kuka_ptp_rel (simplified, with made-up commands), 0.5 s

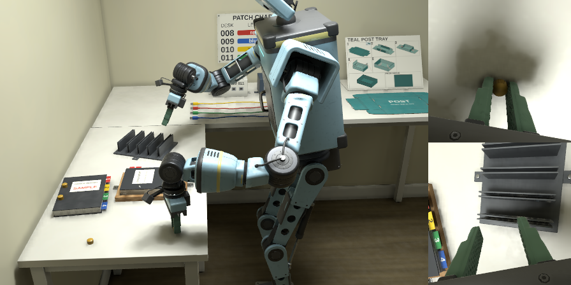R joints 58 18 -53 107 -144 97 66, 486 -53 986, 41 17 -90, -5 -98 -21, 45. L joints 31 54 -19 86 -123 93 24, 424 497 864, 1 -1 -100, 28 -96 1, 18. Torso joints 508. Base. Camera 317 1637 1692, -1 -90 -43, -100 3 -2

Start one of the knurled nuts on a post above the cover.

L: PTP_REL {A1 0.07, A2 0.64, A3 1.36, A4 1.42, A5 2.22, A6 1.50, A7 1.40}
L: GRIP(0.3)
